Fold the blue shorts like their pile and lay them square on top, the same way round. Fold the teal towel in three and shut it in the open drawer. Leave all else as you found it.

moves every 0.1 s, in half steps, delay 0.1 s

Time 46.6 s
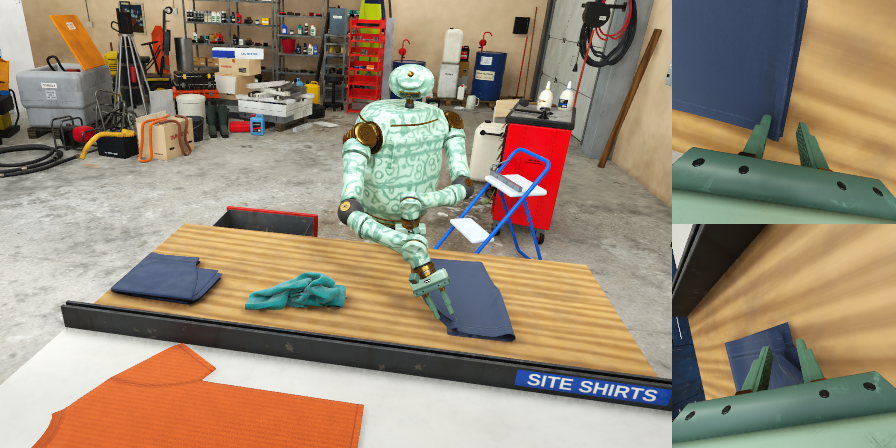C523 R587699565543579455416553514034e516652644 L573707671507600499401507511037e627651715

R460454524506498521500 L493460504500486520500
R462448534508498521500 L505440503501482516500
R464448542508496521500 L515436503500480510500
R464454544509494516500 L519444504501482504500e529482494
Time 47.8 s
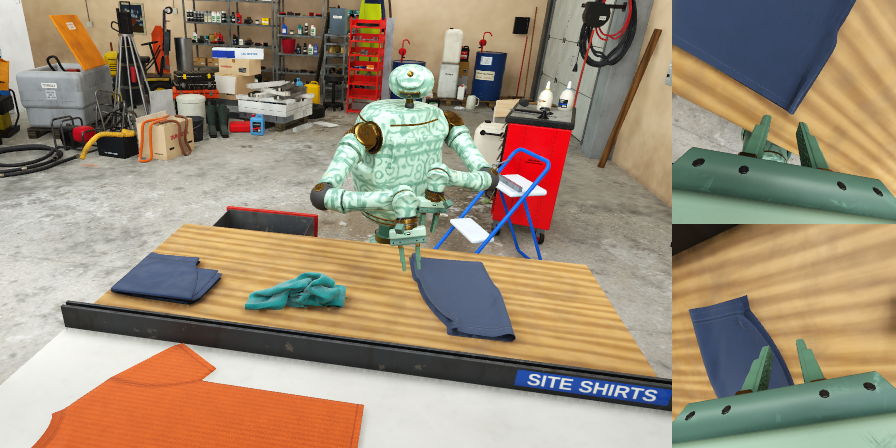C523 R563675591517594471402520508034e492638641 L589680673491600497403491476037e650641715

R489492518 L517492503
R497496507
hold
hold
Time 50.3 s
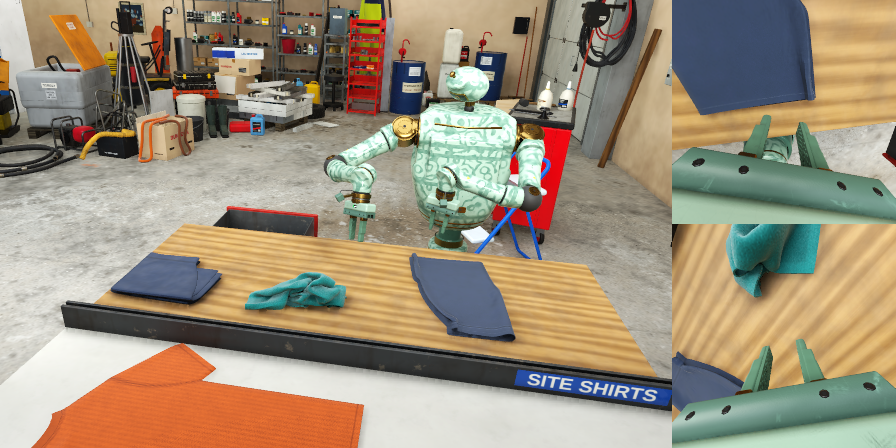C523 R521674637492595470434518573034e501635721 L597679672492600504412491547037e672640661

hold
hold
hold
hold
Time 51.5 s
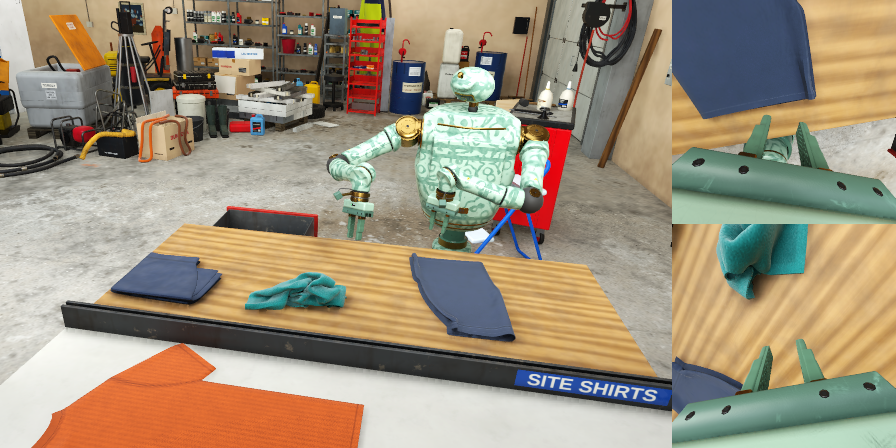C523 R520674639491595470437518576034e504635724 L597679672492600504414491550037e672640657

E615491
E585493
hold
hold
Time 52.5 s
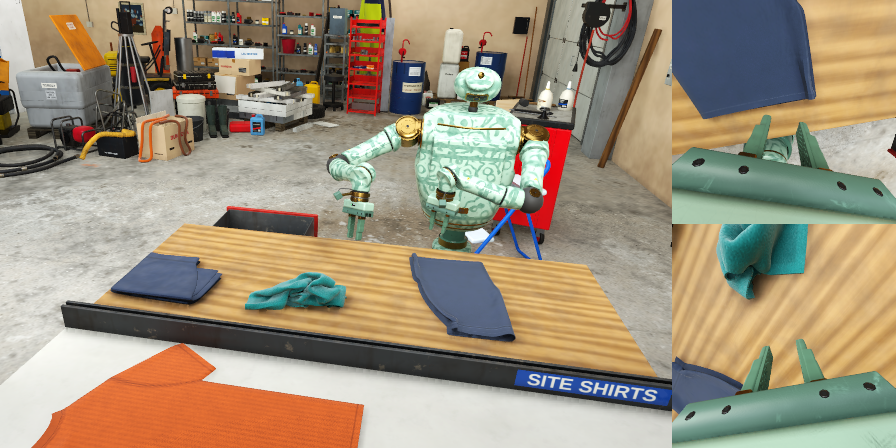C523 R520674639491595470437518576034e504635724 L597679672492600504414491550037e672640657

R537506492502512502505 L524504472496518503505
R557508487504520501500 L537506455495526505500
R568510485504524501504 L543506444495532505503
R574512484504526501500 L545506440495536505500e552524506
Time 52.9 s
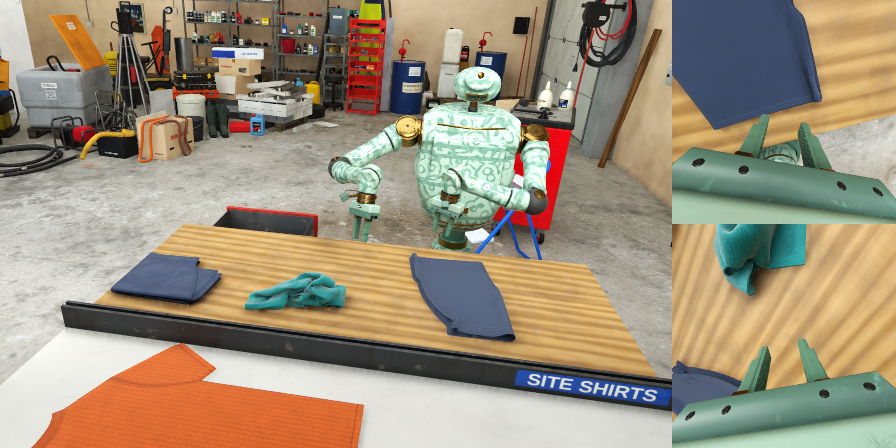C523 R526675638488596473444516581039e506637719 L601680667490599503421490560042e677642657

R576512483506526501504 L545508440493538505503
R576512483506526501500 L545508440493536507500
R576512483505526503503 L547508440493536507504
R574512484504526501500 L547508442493536505500
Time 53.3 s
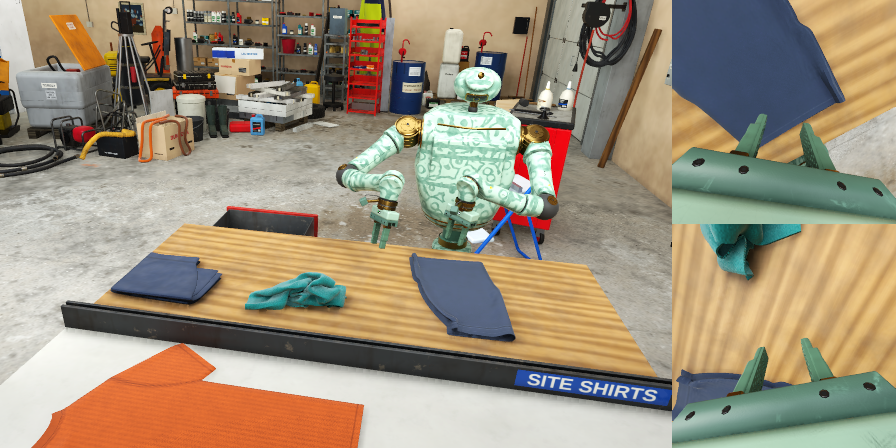C523 R542678634483596480460512591047e515641706 L611681654486599502440490579048e688647658

R573510486504526501504 L545508444493536505503
R557508489504520501500 L535506456495528505500
R539506493502514502500 L523504470496520503500
R530504495502510500500 L516502477496514503500
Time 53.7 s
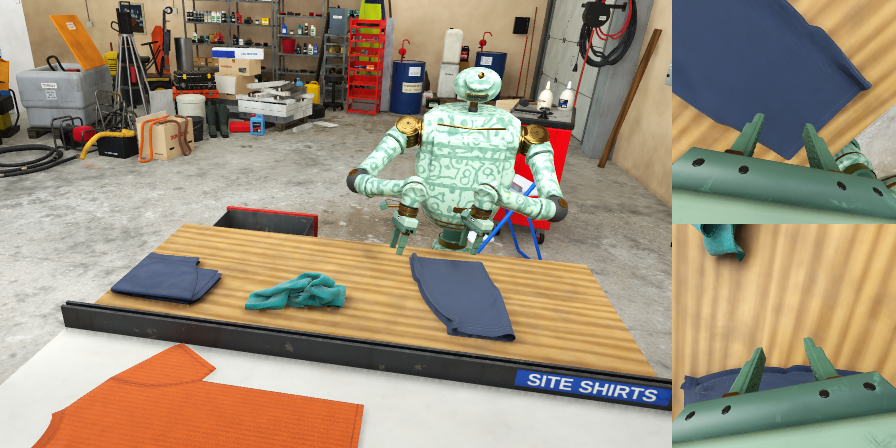C523 R557681631478597487476508597054e524641694 L620683642482598502461491592055e697649660

R537502494502508498500e511468470 L515502479496514503500
R537504494502508500503e491408455 L517502479496514503503
R536504494502510500500e491360443 L520502474496514503500
R528506495504512499500e509348444 L520502474496514503500
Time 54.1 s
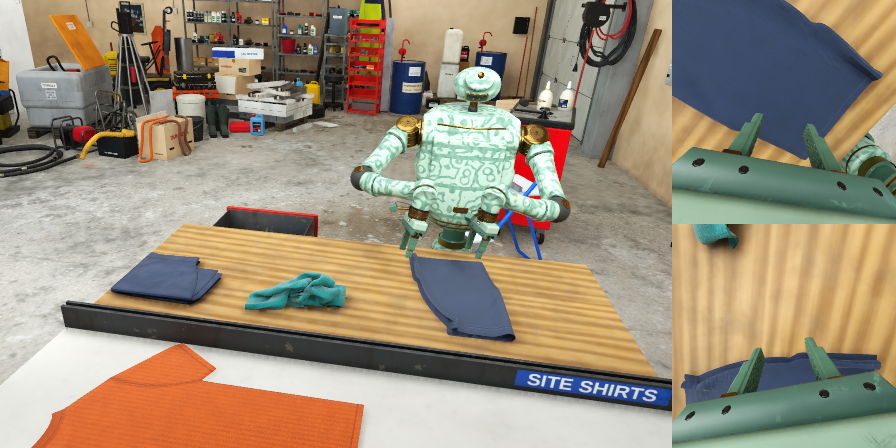C523 R564682630477597489483507598057e526632687 L623684637481598502471492596058e699650661

R525504494502512500500e532364450 L520502474496516503500
R527502493502512500500e550392457 L522504474496516503500
R539504493504516499504e572410458 L525504467496520503503
R555508489504520499500e602420455 L535504456495528505500
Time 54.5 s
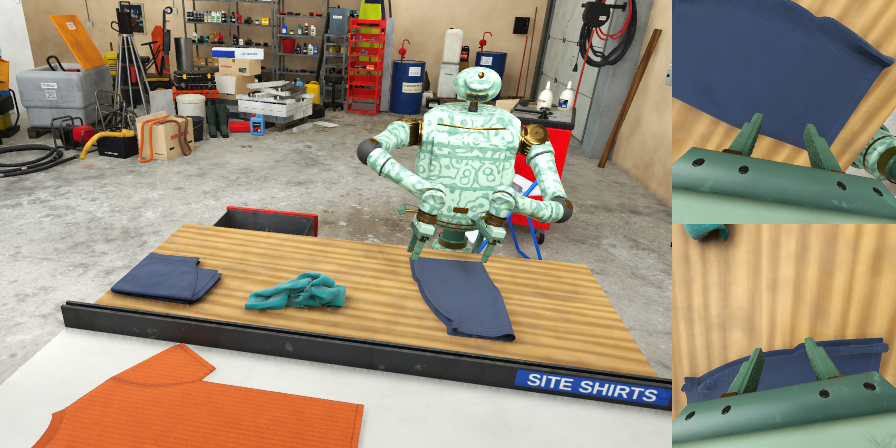C523 R569683628476597493491505599057e533605676 L627684632479598502481494598058e702650662

R566510485504524501500e617438460 L542506446495534507503
R566508485504524501500e609466472 L542506448495532505500
R559508488504520501504e590490481 L533506456495528505500
R545506491502514500500e567498489 L525504466494522503500
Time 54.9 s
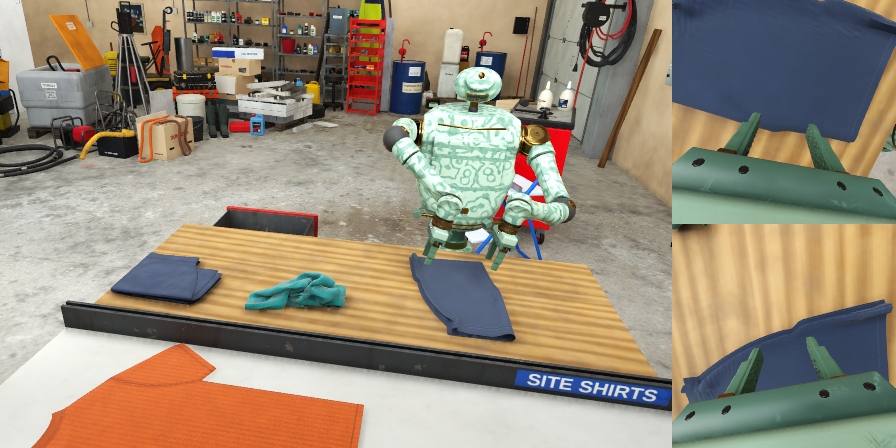C523 R581685626475597500506502600061e555592668 L634686622476597504502496600064e704650662

R530504495502510500500e543504493 L517502479496514503500
R514500498e522498498 L509498490
Re508500499 L502500500498502500500
hold
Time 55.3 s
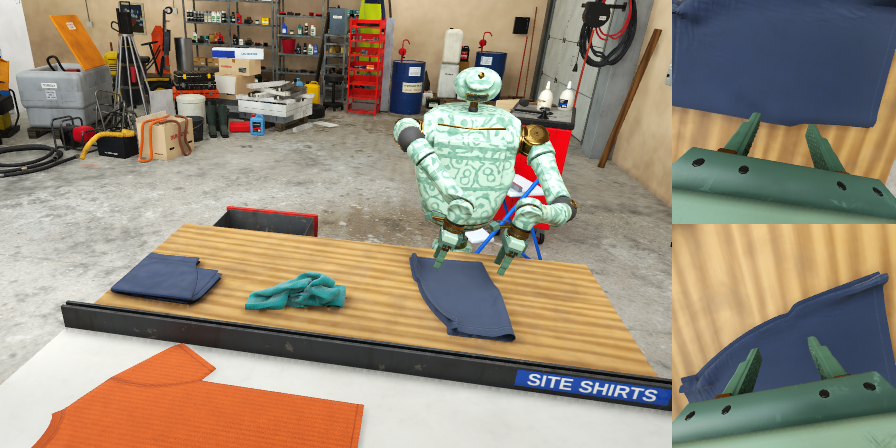C523 R590686624474597504516500599065e565592666 L639687616474596505516499599064e705650662

hold
hold
hold
hold
R499498504 L500498500
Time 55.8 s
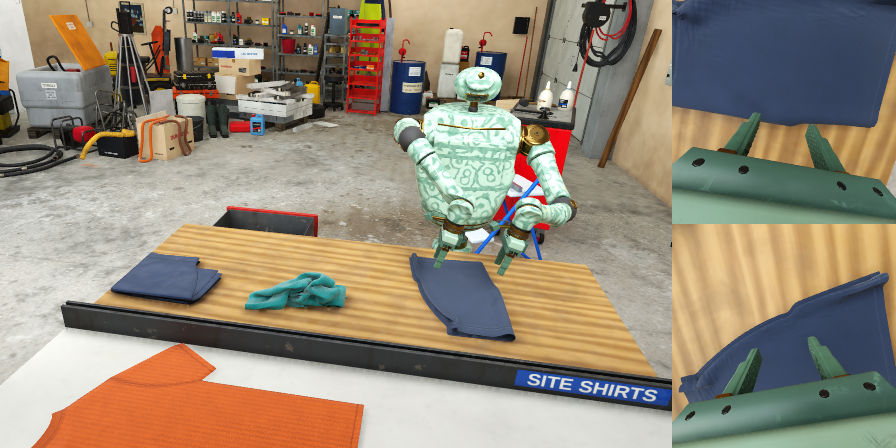C523 R590686624475597504516500599065e565592666 L639687616474597504516500599064e705650662

hold
hold
R500500500
L500500502
R500508500 L498508502
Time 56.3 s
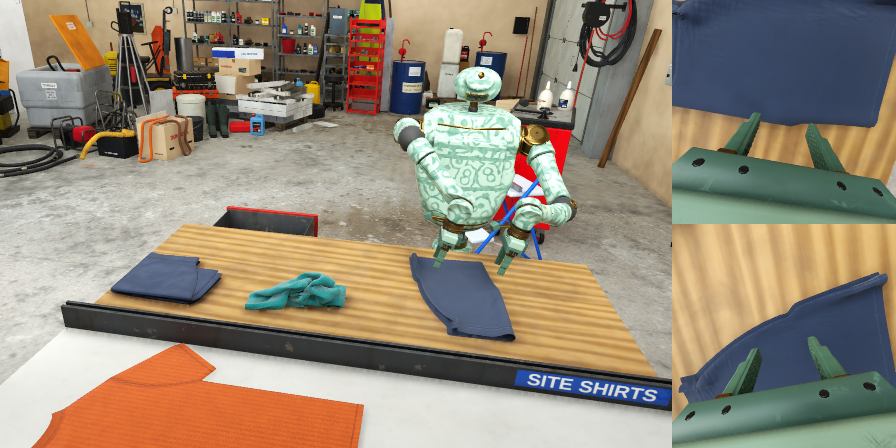C523 R590686624475597504516500599065e565592667 L639687616474597504516500599064e705650662

R500518502 L497518505
R500532502 L493530505
R500540502 L491538506e484522515
R500542502 L493542505
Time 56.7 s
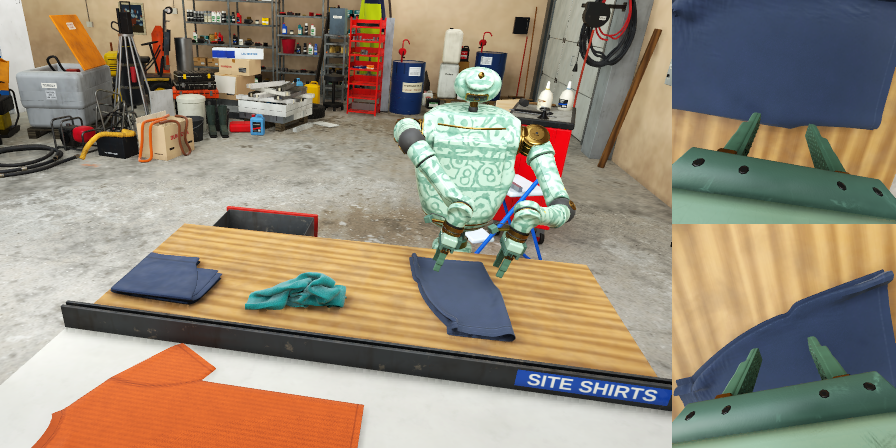C523 R590690624474597504516500599065e566595666 L638690616474597504516500599064e704651663

R500542502 L493544505
R500542500 L498544502
R502542500 L498544502
R500542502e498544500 L498542502
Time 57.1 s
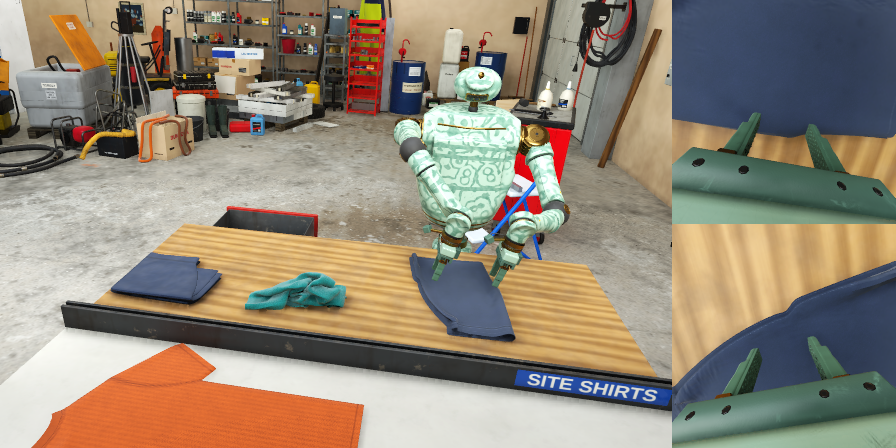C523 R590698624475597504516500599065e567602666 L637699617474597505516500599064e701656666

R500540502e494544503 L500542502
R498532500 L500534500
R500522500 L500524502
R500512502 L500512502
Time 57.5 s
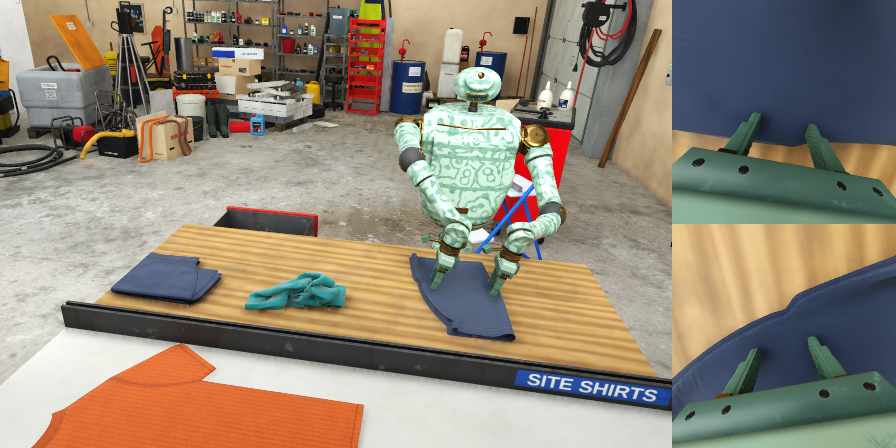C523 R590707624475597504516500599065e567611666 L637708617474597504516500599064e700658669

hold
L500502500
hold
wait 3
R500504502500500500494 L500504502500500500496
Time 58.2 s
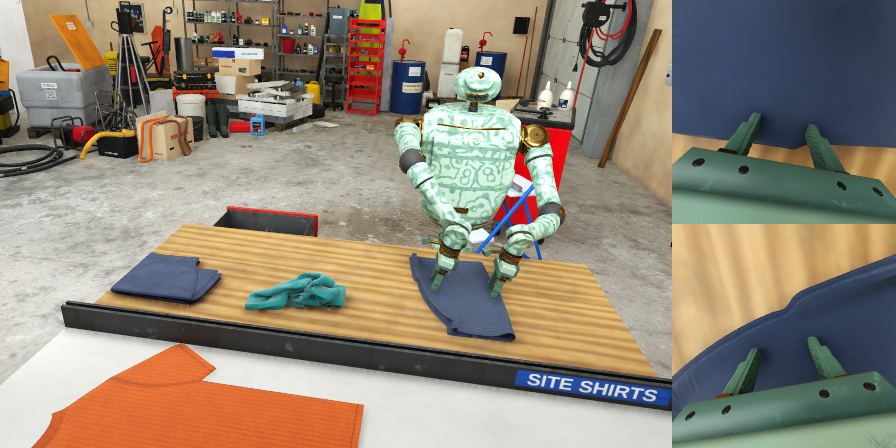C523 R590709624474597504516500599065e568612666 L637710617474596504516500599064e699659669

hold
hold
L500504500502500498497
hold
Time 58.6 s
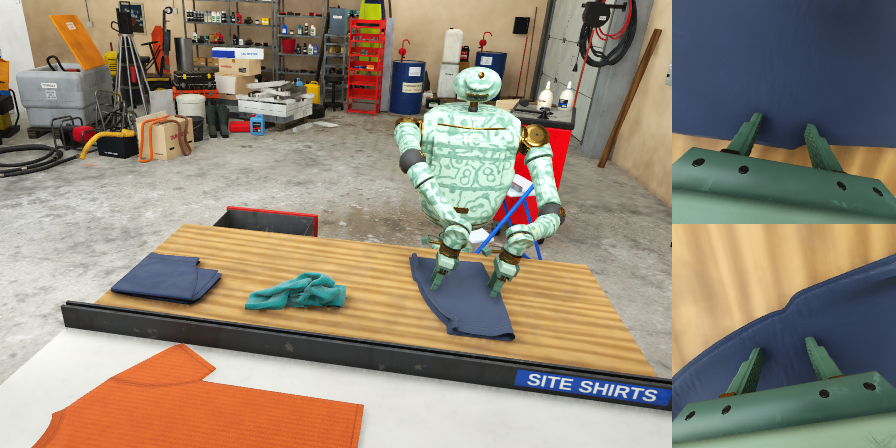C523 R590709624474597504516500599059e568612666 L637710617474596504516500599057e700659669

hold
hold
R500504502500500500493 L500504500500500500496
hold
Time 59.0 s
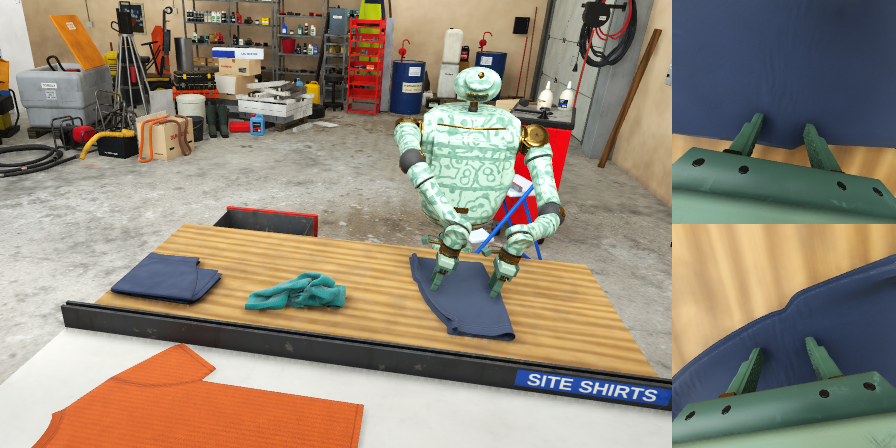C523 R590709624474597504516500599059e568612666 L637710617475597504516500599057e699659669

L502504502
R500504500
L500504500500500500497
L500504500500500500490
hold
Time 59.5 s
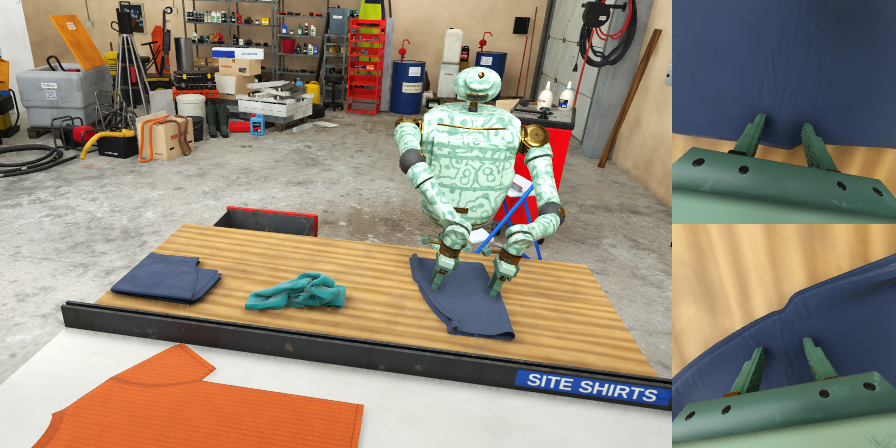C523 R590709624474597504516501599053e568612666 L637710617474597504516500599051e699659669

R500504502502500500494 L502504502502500500503
hold
R500504500500500500500
R500504500500500500497
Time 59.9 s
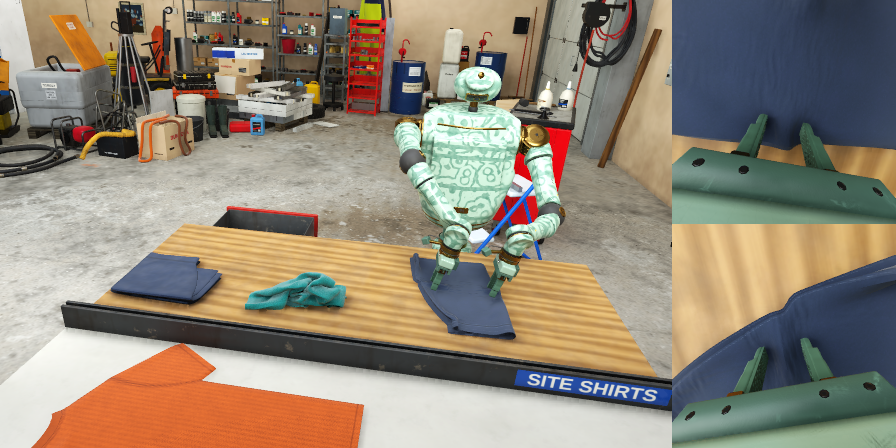C523 R590709624474597504516500599047e568612666 L637710617474597504516500599046e699659669

hold
hold
hold
hold
R500504502500500500495 L500504500500500500494
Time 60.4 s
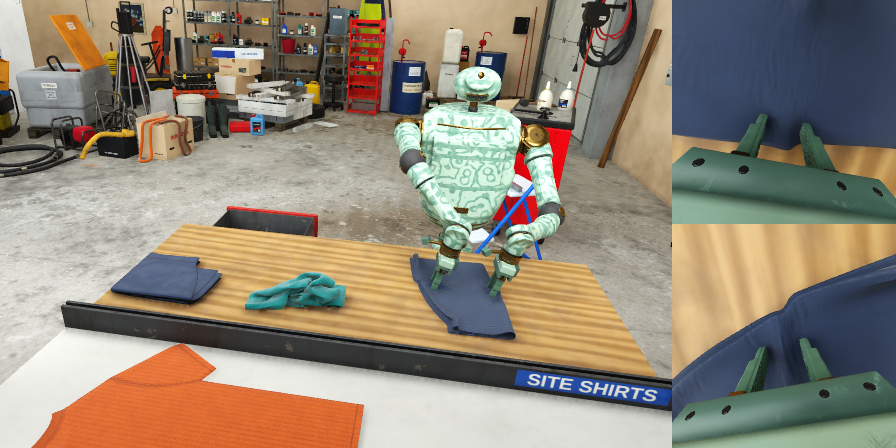C523 R590709624474597504516500599044e568612666 L637710617474597504516500599046e699659669

hold
L502504500500500500494
L502504502502500500497
hold
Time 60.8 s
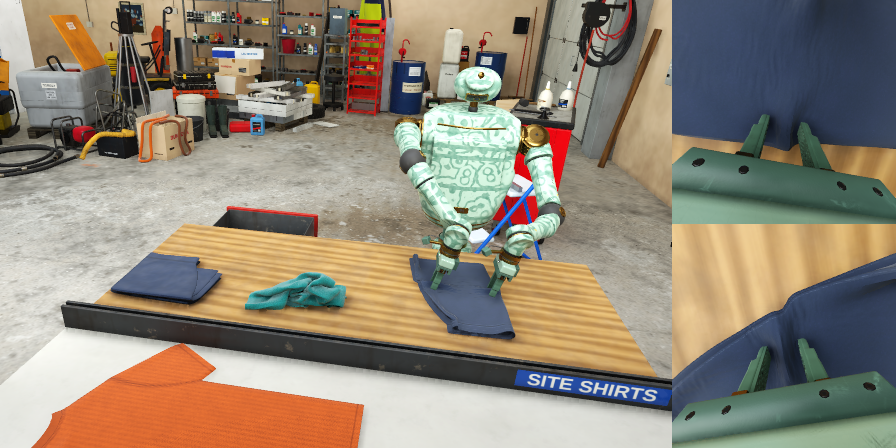C523 R590709624474597504516500599040e568612666 L637710617474596504516500599038e699659669

L500504500500500498500
R498504502500500500493 L500504502500500498495
hold
hold
